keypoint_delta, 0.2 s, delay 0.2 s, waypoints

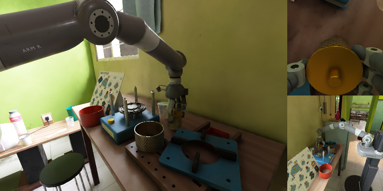R 148 308 635, 0 100 0, 57 0 82, 71, tips 0 -51 176, 30 33 178, 0 44 178, -30 31 178. Base. Camera 400, -2 28 96, 100 7 0

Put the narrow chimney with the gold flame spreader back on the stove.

R482413500519500504480501494t500514498i500491498m500492499r500493498 B500500500
